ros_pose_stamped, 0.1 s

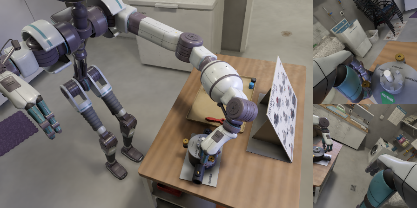R 496 -455 1293, 0 0 -100, 100 0 0, 119, tips 21 -14 152, 30 130 154, 6 130 155. L 859 -65 921, 0 0 -100, 26 97 0, 20, tips 23 -35 154, 34 -75 154, 9 -75 154. Base. Camera 1124 -569 1795, -52 49 -69, 76 64 -12
right_pose: {position: {x: 0.4959, y: -0.4553, z: 1.2930}, orientation: {x: -0.707, y: -0.707, z: -0.001, w: 0.000}}
right_gripper: {position: 0.1190}
right_thumb: {thumb_x: 0.0213, thumb_y: -0.0136, thumb_z: 0.1519}
right_index: {index_x: 0.0299, index_y: 0.1296, index_z: 0.1536}
right_middle: {middle_x: 0.0058, middle_y: 0.1303, middle_z: 0.1545}
left_pose: {position: {x: 0.8594, y: -0.0653, z: 0.9211}, orientation: {x: -0.132, y: -0.991, z: 0.000, w: 0.002}}
left_gripper: {position: 0.0203}
left_thumb: {thumb_x: 0.0226, thumb_y: -0.0346, thumb_z: 0.1539}
left_index: {index_x: 0.0340, index_y: -0.0753, index_z: 0.1545}
left_middle: {middle_x: 0.0090, middle_y: -0.0753, middle_z: 0.1543}
base: {forward: 0.0000, left: 0.0000, turn_left: 0.000}

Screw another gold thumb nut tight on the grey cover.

right_pose: {position: {x: 0.4958, y: -0.4548, z: 1.2931}, orientation: {x: -0.707, y: -0.707, z: 0.000, w: 0.000}}
left_pose: {position: {x: 0.8598, y: -0.0644, z: 0.9212}, orientation: {x: 0.025, y: -1.000, z: 0.001, w: 0.002}}
left_gripper: {position: 0.0238}
left_thumb: {thumb_x: 0.0226, thumb_y: -0.0326, thumb_z: 0.1529}
left_index: {index_x: 0.0340, index_y: -0.0783, index_z: 0.1545}
left_middle: {middle_x: 0.0090, middle_y: -0.0793, middle_z: 0.1543}
